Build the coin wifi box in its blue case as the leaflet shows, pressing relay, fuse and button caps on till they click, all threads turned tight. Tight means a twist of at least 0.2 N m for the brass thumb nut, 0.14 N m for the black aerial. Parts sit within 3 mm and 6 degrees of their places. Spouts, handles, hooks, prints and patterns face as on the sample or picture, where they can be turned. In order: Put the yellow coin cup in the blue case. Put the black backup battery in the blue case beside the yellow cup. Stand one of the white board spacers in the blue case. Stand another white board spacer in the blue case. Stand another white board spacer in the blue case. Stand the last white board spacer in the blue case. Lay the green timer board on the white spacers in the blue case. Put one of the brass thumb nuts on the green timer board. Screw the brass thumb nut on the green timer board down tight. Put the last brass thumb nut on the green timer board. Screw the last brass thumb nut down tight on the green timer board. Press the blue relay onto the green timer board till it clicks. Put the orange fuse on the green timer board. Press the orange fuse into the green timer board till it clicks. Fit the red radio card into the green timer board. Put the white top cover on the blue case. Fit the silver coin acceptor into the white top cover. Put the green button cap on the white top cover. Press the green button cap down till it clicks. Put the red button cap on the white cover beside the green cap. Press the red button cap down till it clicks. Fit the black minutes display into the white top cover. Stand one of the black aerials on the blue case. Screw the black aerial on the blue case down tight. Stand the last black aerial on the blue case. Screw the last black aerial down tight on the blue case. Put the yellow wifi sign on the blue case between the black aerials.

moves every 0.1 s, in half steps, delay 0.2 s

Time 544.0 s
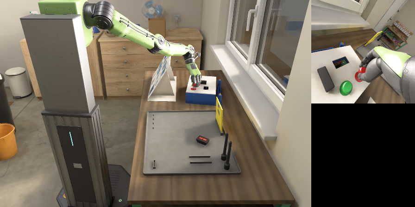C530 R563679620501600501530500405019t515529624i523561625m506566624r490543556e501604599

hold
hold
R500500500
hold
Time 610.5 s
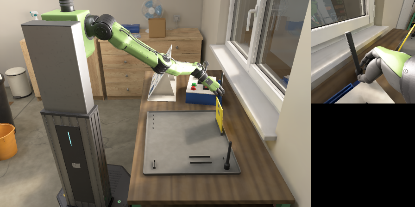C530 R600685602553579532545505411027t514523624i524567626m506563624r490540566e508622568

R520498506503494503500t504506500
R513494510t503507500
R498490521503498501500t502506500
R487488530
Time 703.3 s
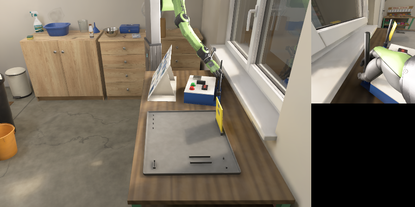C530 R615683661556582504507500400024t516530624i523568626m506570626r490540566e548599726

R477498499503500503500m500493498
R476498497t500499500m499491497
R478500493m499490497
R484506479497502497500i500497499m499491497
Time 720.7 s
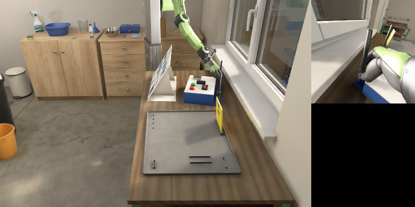C530 R612685660546589495509490401017t515531624i524562625m507563625r490540564e548599726

R499498501497520497500t505528489
R499500501496522498500r500500497
R500500503496522498500
R500500503496520498500
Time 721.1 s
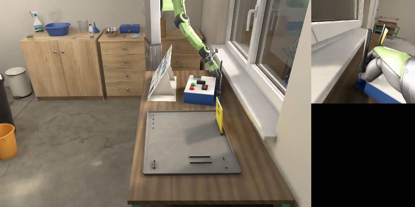C530 R612685660546588488495489401016t514531624i524562625m506564625r490540560e548599727

R501500501497520497500i497484494r500501498
R501500501497520497500
R501500501496522498500
R501500501497522500500t507527489m499484492r500501499
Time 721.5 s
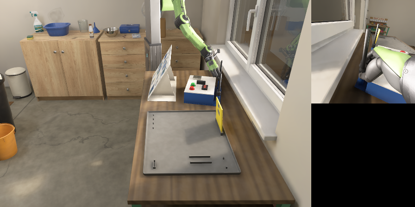C530 R612685660545587479481486403016t513532623i525562626m506564625r490541558e549601728

R501500501497522500500
R500500500497520500500
R501500499497522500500i496483493r500501499
R501500499497522500500
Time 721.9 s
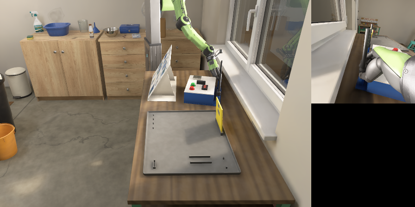C530 R613685660542586470467484407016t513532623i525562626m505564625r490542556e551605730

R501500499499522501500
R501500499499522501500t509526490
R500500500499522501500
R499500499500520500500
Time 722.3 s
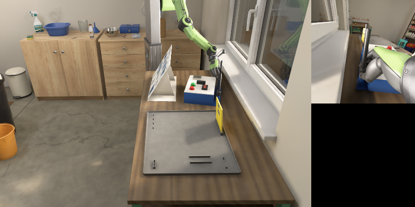C530 R613685660536586464454483413016t512533623i525562626m505565625r490543556e556608733

R500500500501518501500
R500500500501512501500t511525490m500482492
hold
R497500500
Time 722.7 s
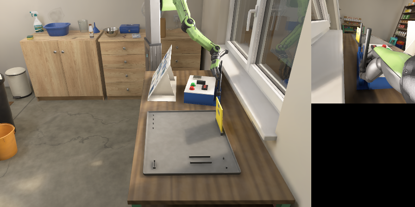C530 R613685660531586460443483420015t512533623i525562626m505565625r490543556e562610736

hold
Rt509519494i497486495m500486494
R496500498499496499500t503506498i499495498m500495498
R496500498499492499500t500499500i500501500m500501500
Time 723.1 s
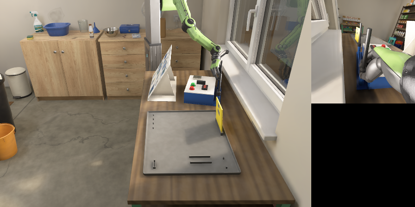C530 R613685660530586460442483420015t512533623i525562626m505565626r490543556e562610736

R496500498499490499500t500498500i500502500m500502500
R496500498500488500500t500497500i499503500m500503500
R497498497500480500500t500497500i499504500m500504500
R497496497501474499500t501495501i499505500m500502500r500498504
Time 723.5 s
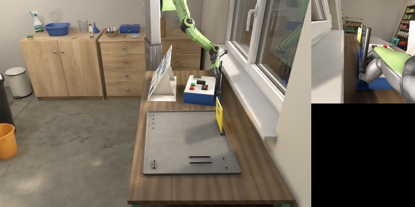C530 R613686660533586461447483417020t512530623i525565626m506568626r490543556e560609735

R497498497501470499500t502494502r500499505
R497498497504468499500t502496501r500499505
R499498499504466499500m501500500r500499506
R499498499506466500500t501500500r500499505
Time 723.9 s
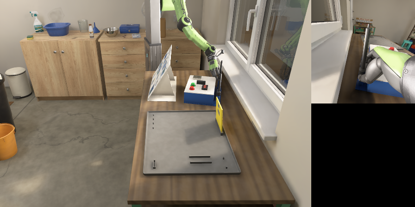C530 R612686660540586468463483408030t513524624i524570626m506570626r490542560e554606732

R497498497505466503500r500499504
R497498497505466503500
R499498496505466503500
R500498497505468503500t501504500i500494499m500495499
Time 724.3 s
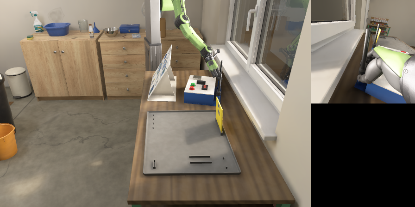C530 R612685660545588482487487402031t514524624i524570626m506570626r490540565e549601728

R500500497503470503500i500493499m500494499
R500500497503472503500t500504500i500494500m500494500
R499500499501482501500t500504500i500496500m500495500
Ri500495500m500498500
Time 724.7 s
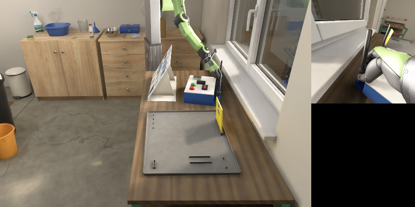C530 R612685660546589496510490401023t515527624i524564625m507565625r490540566e548599726

Rt500504499i499497499m500497499
Rt501516495i498492497m499492496r500500498
R501500501500508500500t502527490i497487495m499487494r500500497
R501500501499514499500t503529489i498485495m499486494
R500498503499518499500t503529489i498484495m499486494r500500497
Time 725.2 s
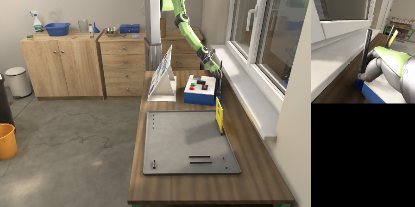C530 R612685659546589499516490402019t515529624i524563625m506563625r490540565e548599727

R500498503499520499500r500500497
R500500503499520499500m500485494
R499500501497520497500t505528489i497485494m500485493r500500497
R500500503496520498500
